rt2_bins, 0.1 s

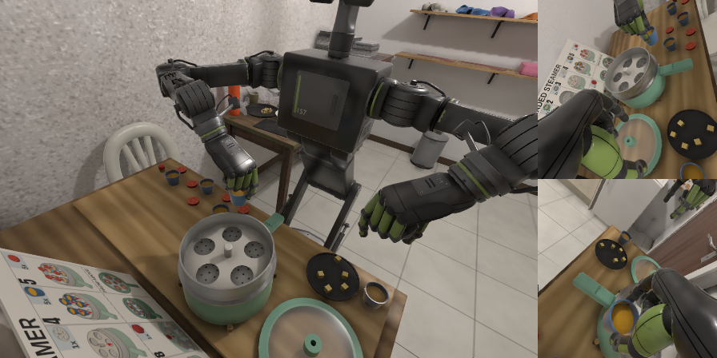R 432 -6 1006, 0 0 -100, -6 100 0, 27, tips 15 17 124, 15 75 125, 6 45 62, -10 42 56, -22 42 51. L 408 313 1069, 2 0 -100, -50 86 -1, 39, tips 15 -10 124, 15 -84 125, 6 -43 74, -10 -40 66, -21 -39 59. Base. Camera 772 302 1378, -67 -45 -59, -60 80 8

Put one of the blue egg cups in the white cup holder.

0 141 136 127 128 128 138 223 128 128 128 128 128 128 128 128 128 128 128 128 128 128 128 128 128 128 128 128 128 152 128 128 128 128 128 128 128 128 128 128 128 128 128 128 128 128 128 128
